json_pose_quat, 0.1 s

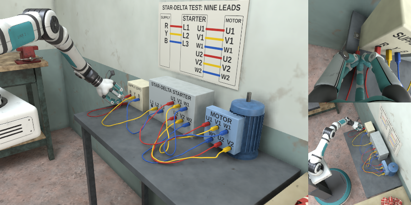R 763 319 31, 61 -37 -70, -67 -71 -21, 5, tips 0 -10 142, 5 0 140, 11 9 141, -3 7 140, -9 -3 140. Base. Camera -55 -674 493, 69 63 -35, 68 -74 0
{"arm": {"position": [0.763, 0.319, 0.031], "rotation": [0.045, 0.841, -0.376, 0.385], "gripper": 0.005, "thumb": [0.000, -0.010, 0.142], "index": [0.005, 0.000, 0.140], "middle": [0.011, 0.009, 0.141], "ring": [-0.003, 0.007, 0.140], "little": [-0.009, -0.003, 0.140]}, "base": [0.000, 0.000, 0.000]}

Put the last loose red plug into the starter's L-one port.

{"arm": {"position": [0.755, 0.325, 0.041], "rotation": [0.038, 0.843, -0.376, 0.381], "gripper": 0.007, "thumb": [0.000, 0.008, 0.129], "index": [-0.018, 0.006, 0.119], "middle": [-0.007, -0.010, 0.122], "ring": [0.009, -0.012, 0.121], "little": [0.013, 0.004, 0.122]}}
